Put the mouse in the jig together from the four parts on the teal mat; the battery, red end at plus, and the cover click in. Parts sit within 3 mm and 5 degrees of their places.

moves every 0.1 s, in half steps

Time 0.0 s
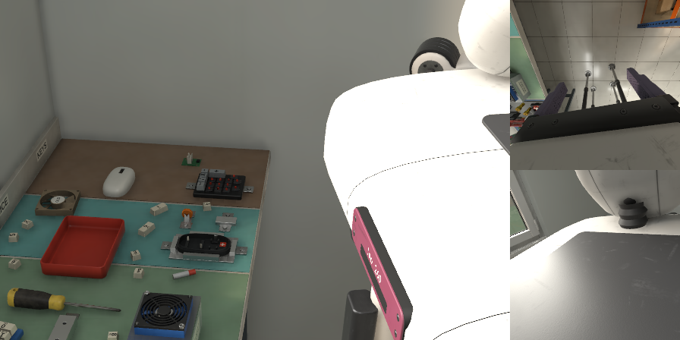C531 R569667507501600500599499513110e648625467

hold
B502498502
B507494507
B515488514
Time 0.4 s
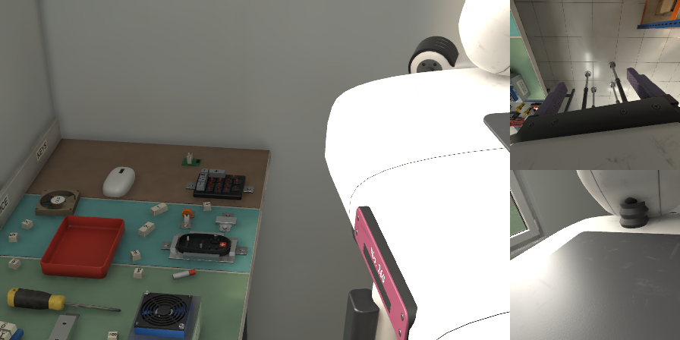C531 R569667508501600501599499514110e648625468

B524482522
B532476529
B539472536
B545468541
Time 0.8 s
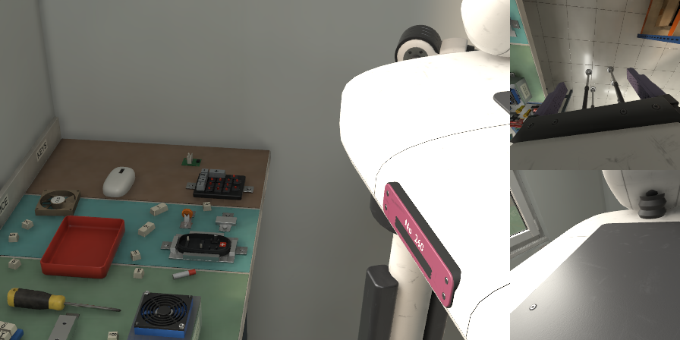C531 R565667522500600501597499523110e647625486

B550464546
B554461549
B557459552
B558458553
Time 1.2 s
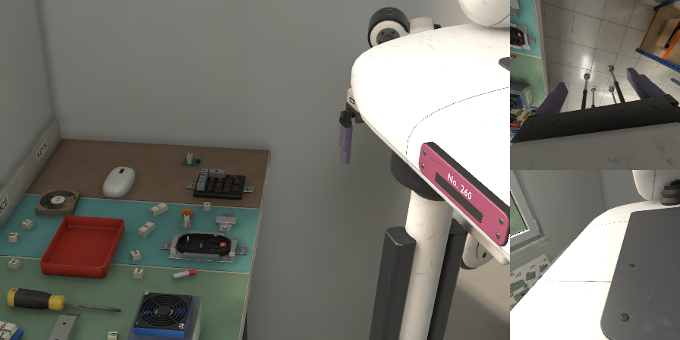C531 R555667543500600500593499536110e642625518

B559458554
B558459553
B556460551
B552462548
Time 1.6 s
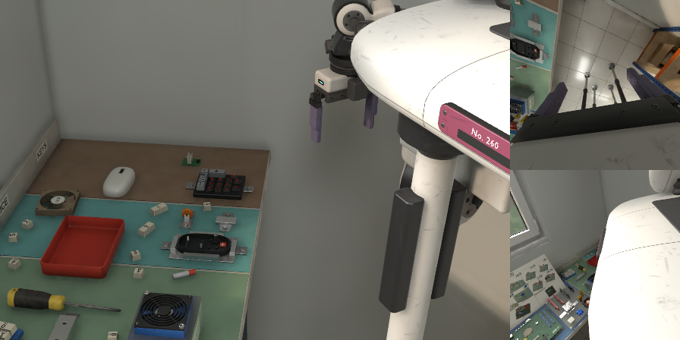C531 R542667564500600500587499550110e632625552

B548465545
B543469540
B537473534
B530478527
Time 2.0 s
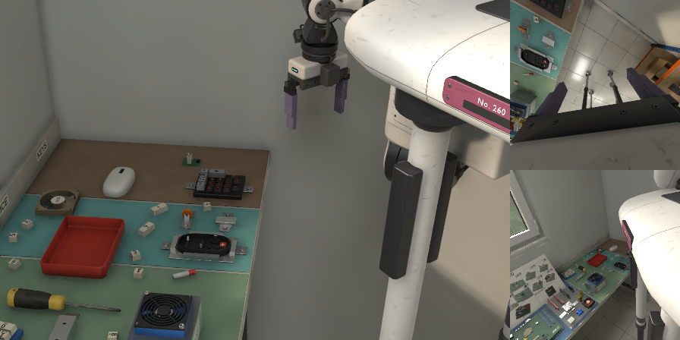C531 R531667577500600500581499559110e620625577

B522484520
B513490513
B505495506
hold
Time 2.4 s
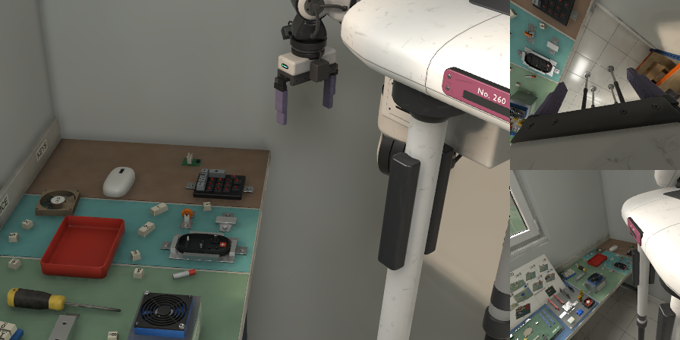C531 R527667581500600500579499561110e615625586

hold
hold
hold
hold
hold
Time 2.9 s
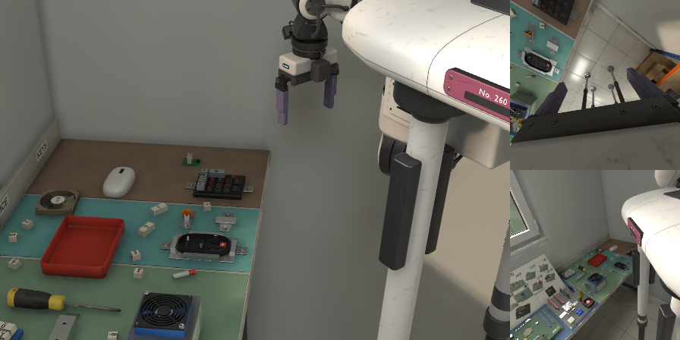C531 R528667580500600501579499561110e616625585

R489508488500506500494
R477516475499512499478
R456528456497524497500
R441538440494538497462
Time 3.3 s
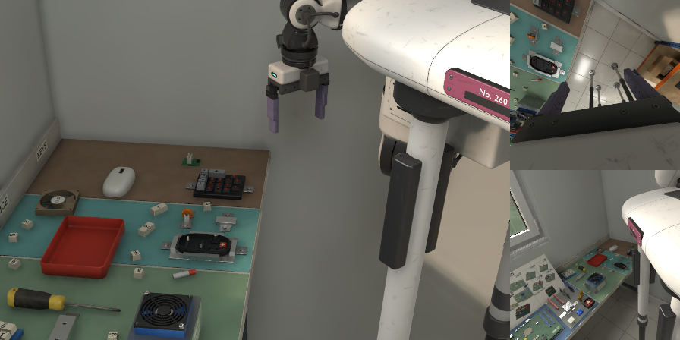C531 R521671574501600499586499551093e611623588

R430546428492550497500
R427548425492560497470e408478531
R426548424490566498500e406486528
R426548424489568500482e407502527
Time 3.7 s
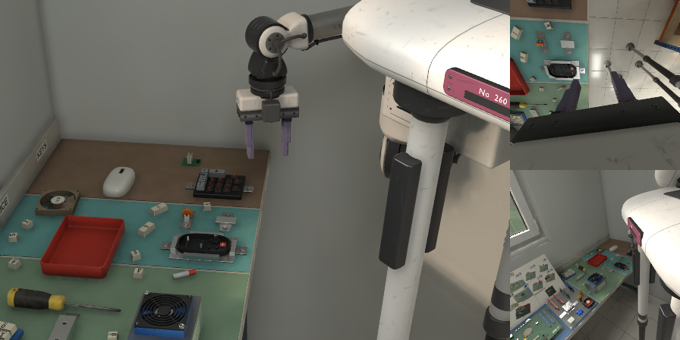C531 R506681560502600493599499511049e593618594

R426546427487570501500e410504521
R427544428487572501482e414514520
R427544431489574502500e417510514
R426546430489574505497e413510507
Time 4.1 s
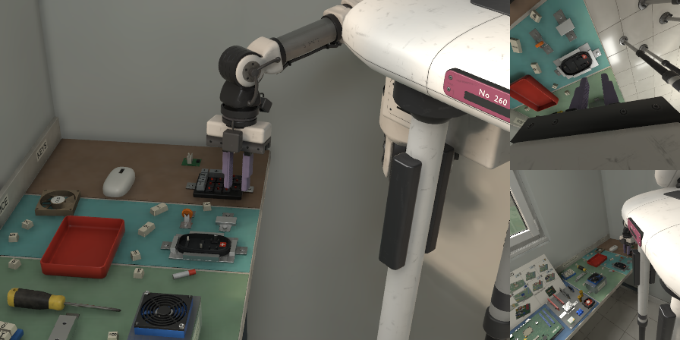C531 R492690545495599486593499462023e574620598

R423544430490572507500e413526510
R423546430491570508500e405532504
R426556432491568508500
R431566438494564508500
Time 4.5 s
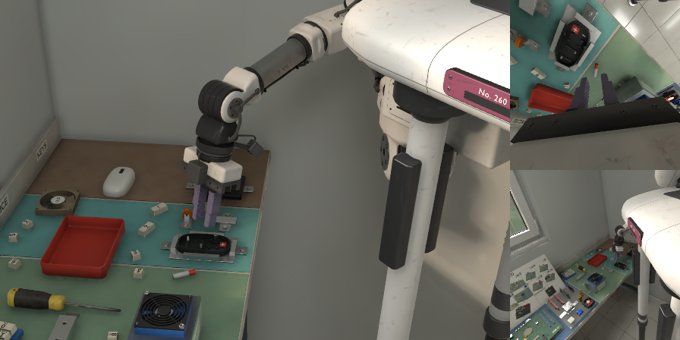C531 R477701532483597485564500424023e555624598

R445578450496556507500
R460586466496548507500
R478576482497532506500
R490554493498518504500
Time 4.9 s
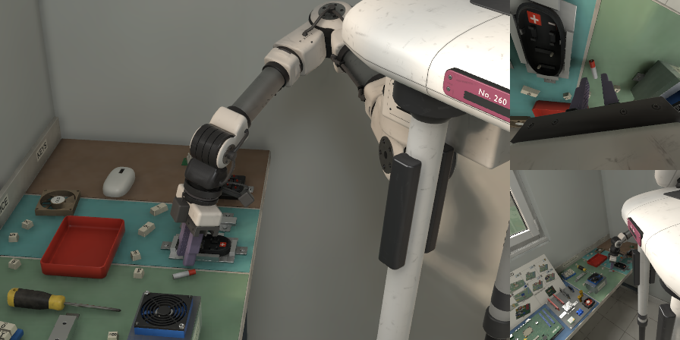C531 R469716525476596489540500408023e540629596

R496526498500508503500
hold
R500500500
hold
hold
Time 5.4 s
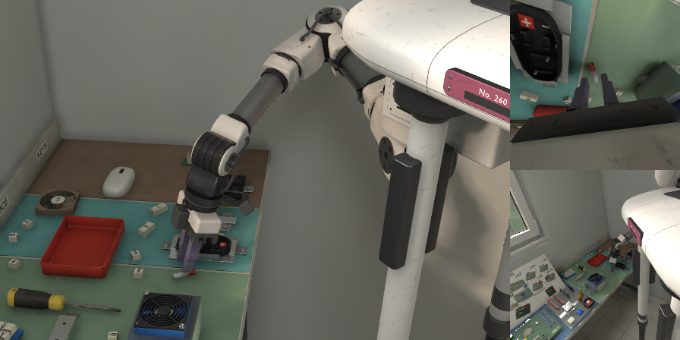C531 R469718525474596489538500408023e539631596

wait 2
R497512500
R493524498
R494528497
R499522499
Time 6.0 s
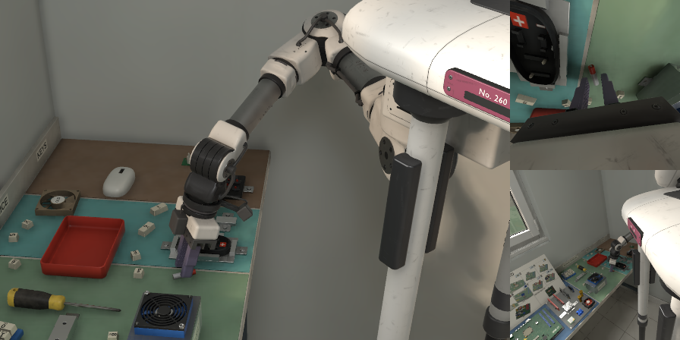C531 R468722525474596489538500408023e537634596

R501512501
hold
hold
R500500500500500500477
hold
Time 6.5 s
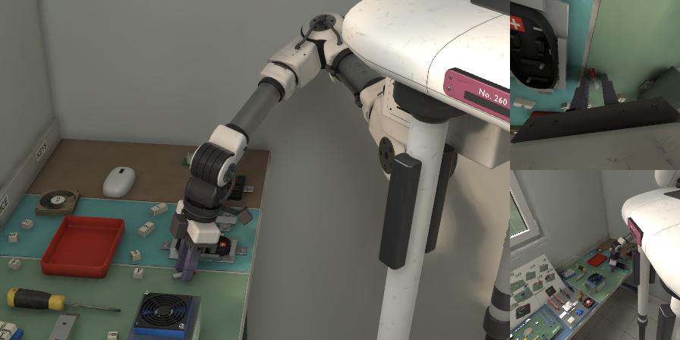C531 R468724525474596489538500408023e537635596

hold
hold
hold
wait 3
R500482500500494500500
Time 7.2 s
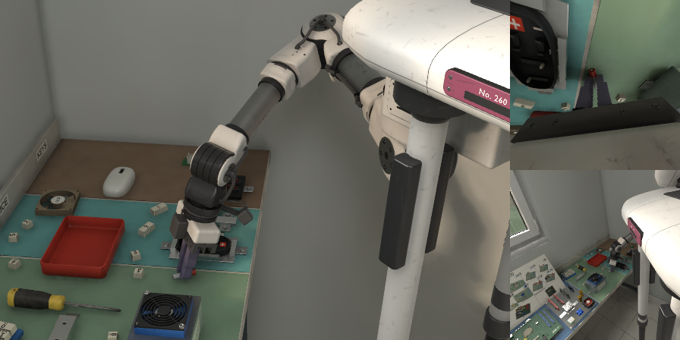C531 R468724525474596489538500408009e537635596

R501464504500482500500
R511450517500458500500
R520448530500432500500
R530460546499416501500
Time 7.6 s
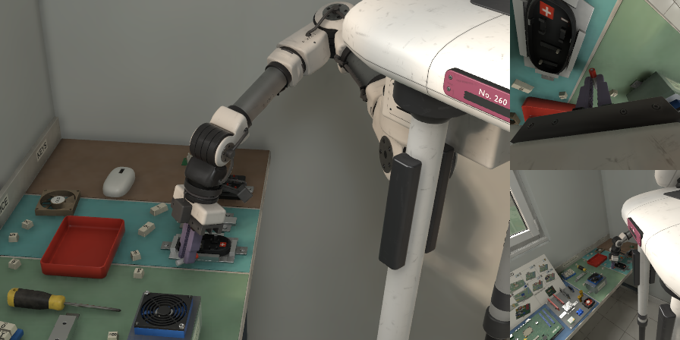C531 R471715528478596483561500421009e544629597

R536478554499408501500
R539494559500408500500e563536520
R540500561500414500500
R535508552500436500500
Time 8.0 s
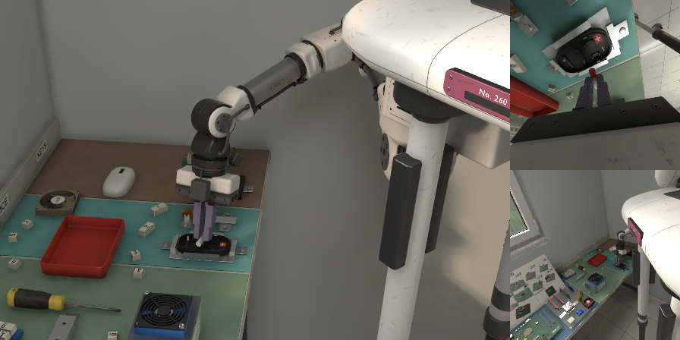C531 R478712540492596473596500471009e557634601

R526512539500458500500
R513510523500480500500
hold
hold
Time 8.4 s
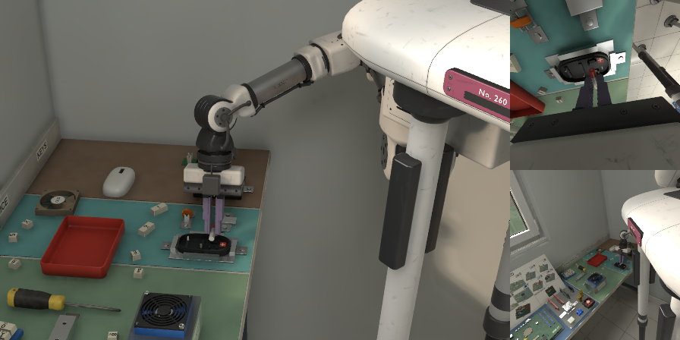C531 R482714545497596472599500490009e561637602

R500500500
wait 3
R501514501503498500500
R501528501
R501534501
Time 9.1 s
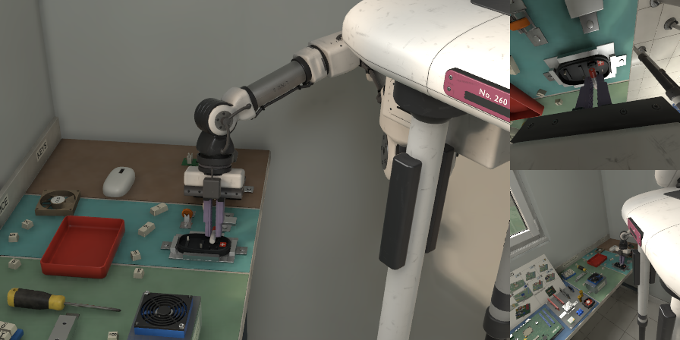C531 R482716545498596473600500491009e561637602

R500528500
R500520500
R500514500
R500514500
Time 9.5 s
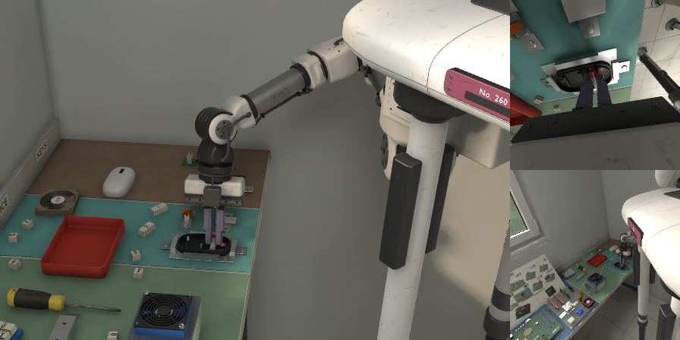C531 R482720546497596473600500490009e560640602

R500516500
hold
hold
hold
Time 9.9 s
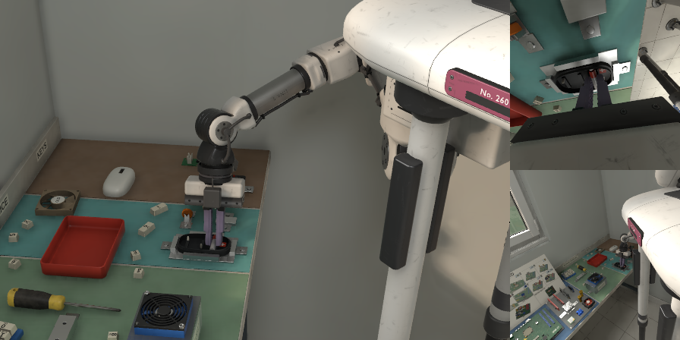C531 R482721546497596473600500490009e560640602

R500508500500500500510
R500502500500500500507
hold
R500500500
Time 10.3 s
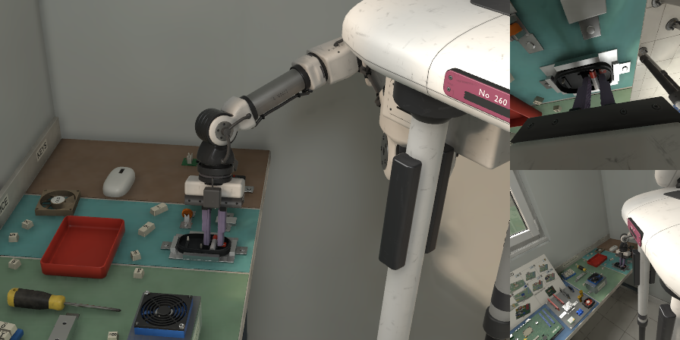C531 R482721546497596473600500490019e560640602

hold
hold
hold
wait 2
R500482503
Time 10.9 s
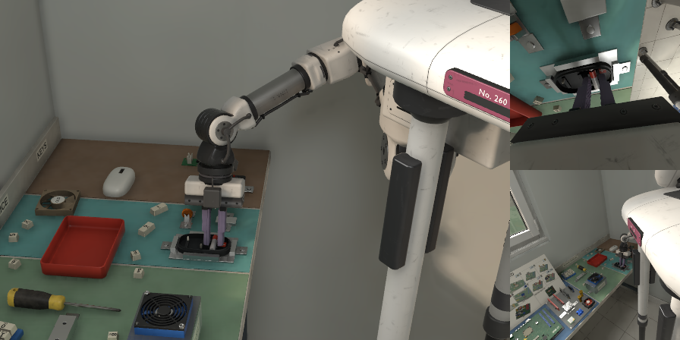C531 R482721546497596473600500490016e560640602

R498464513503500500503
R490458551506500500500
R479468591507500499504
R470484624510502499500
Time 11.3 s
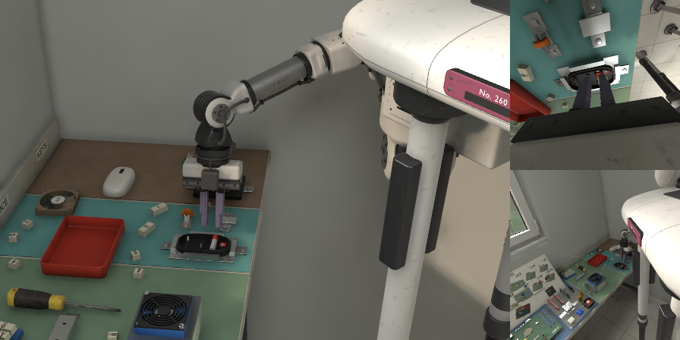C531 R480714555497597476600500490020e563636602

R469496633513502499500
R469502639514502498500
R469502639514500498503
R469502639516502499500
